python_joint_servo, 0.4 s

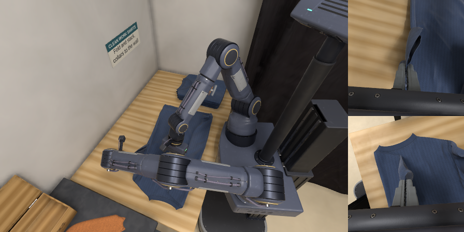R joints -43 40 -13 109 -2 28 -28, 411 52 186, 15 25 -96, 89 -46 1, 2. L joints -3 69 7 51 6 67 -93, 618 16 135, -12 -52 -85, -99 14 6, 3. Torso joints 580. Base. Camera 328 483 980, 9 -67 -74, -100 -9 -5
right.servo_j([-0.756, 0.694, -0.221, 1.902, -0.041, 0.486, -0.496])
right.gripper.move(0.002)
left.servo_j([-0.061, 1.199, 0.116, 0.887, 0.112, 1.162, -1.616])
left.gripper.move(0.003)
torso.move(0.580)
base.move(0.000, 0.000, 0.000)

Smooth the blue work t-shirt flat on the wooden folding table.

right.servo_j([-0.898, 0.557, -0.208, 1.992, -0.074, 0.530, -0.436])
right.gripper.move(0.000)
left.servo_j([-0.061, 1.199, 0.116, 0.885, 0.112, 1.163, -1.616])
left.gripper.move(0.000)
base.move(0.000, 0.000, 0.001)
